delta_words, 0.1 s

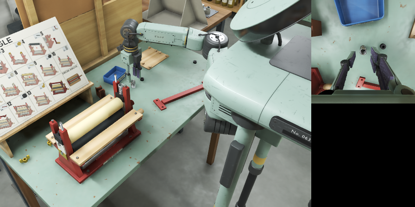R -108 858 1138, 0 100 0, 66 0 75, 42. Base. Camera 928, 0 67 74, 100 0 0

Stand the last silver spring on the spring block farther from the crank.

R left 2 down 17 away 1 tipaway 0
